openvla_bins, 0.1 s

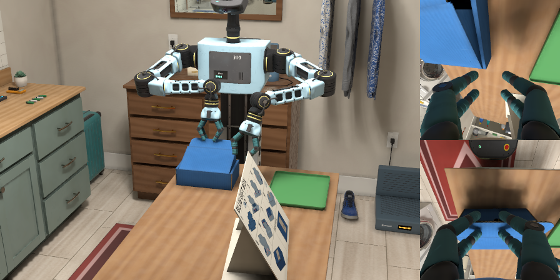R 1 -10 2365, -4 98 18, 97 8 -23, 29, tips 19 -23 131, 19 22 131, -19 23 131, -19 -23 131. L 127 54 2173, -32 94 7, 92 33 -21, 38, tips 18 28 131, 19 -27 131, -19 -27 131, -19 28 131. Base. Camera 1842, -1 -93 -36

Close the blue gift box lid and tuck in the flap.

128 134 133 131 128 127 66 128 128 128 128 128 128 128 128 128 128 128 128 104 136 123 133 128 127 88 128 128 128 128 128 128 128 128 128 128 128 128 128 128 128
